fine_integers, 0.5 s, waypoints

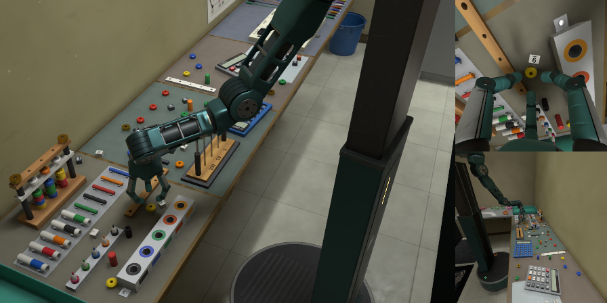R 389 310 63, 0 1 -100, -70 72 0, 38, tips 0 -27 153, 24 14 153, -23 13 153. Base. Camera -314 999 1008, 42 -65 -63, -84 -54 0
38946,30999,6305,-11841,29075,75,3777,0,-2718,15284,2400,1386,15258,-2310,1333,15259,0,0,0

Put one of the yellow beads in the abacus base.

38947,30990,1662,-11935,29109,-95,3787,0,-2707,15197,2364,1377,15247,-2345,1292,15201,-5,0,4
